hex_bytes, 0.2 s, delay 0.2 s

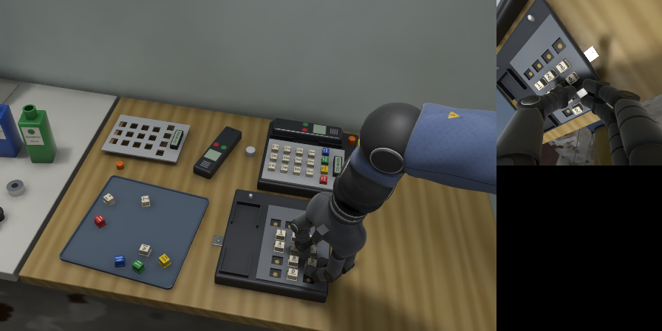R 162 746 505, -14 98 14, 63 20 -75, 8, tips 0 -16 177, 15 15 178, -15 13 178. Base. Camera 806, 4 71 70, 100 -6 0

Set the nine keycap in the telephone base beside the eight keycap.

807803807800800800EC68007D78008008327FF800833800800800800
